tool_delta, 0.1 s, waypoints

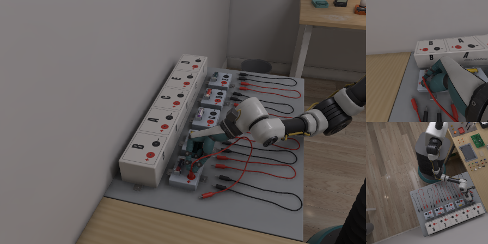R 15 693 660, -34 73 -59, -86 1 51, 0, tips 17 37 124, 17 55 126, 7 43 71, -10 41 63, -22 39 57. Base. Camera 1576, -1 63 78, 100 2 0

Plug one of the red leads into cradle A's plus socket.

R493499507503498499501t499507498i501491497m500500502r500499501l500500501 B500500500
